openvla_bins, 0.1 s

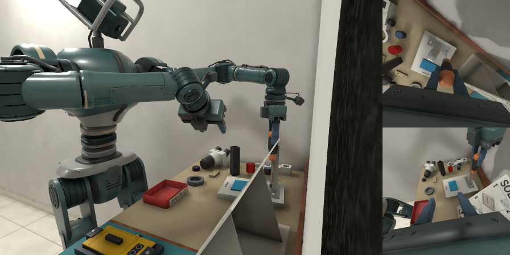R 61 2 661, 35 44 83, 91 5 -40, 54. L 280 43 783, 0 99 16, -11 16 -98, 29. Base. Camera 418, -2 -98 -18

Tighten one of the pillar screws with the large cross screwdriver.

128 128 128 128 128 128 126 129 129 128 128 128 128 3 128 128 128
